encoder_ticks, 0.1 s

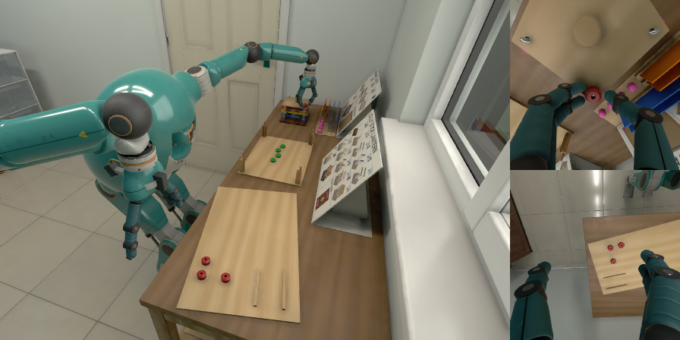R joints 116 122 -67 111 113 -104 -70, 365 -471 251, 0 0 -100, 0 100 0, 126, tips 0 -75 146, 12 74 147, -12 74 147. L joints 123 95 -110 53 -65 83 18, 504 646 124, 1 -1 -100, 78 62 1, 28, tips 0 23 145, 12 -22 147, -12 -22 147. Torso joints 345. Base. Camera 673 -791 666, -24 79 -57, 95 31 3
3372,3437,1281,3307,3333,864,1251,126,0,-75,146,12,74,147,-12,74,147,3453,3134,793,2647,1311,2990,2249,28,0,23,145,12,-22,147,-12,-22,147,345,0,0,2048

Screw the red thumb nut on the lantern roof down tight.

3371,3438,1279,3308,3333,866,1251,126,0,-75,146,12,74,147,-12,74,147,3482,3136,751,2658,1320,2978,2566,28,0,23,145,12,-22,147,-12,-22,147,346,0,0,2048
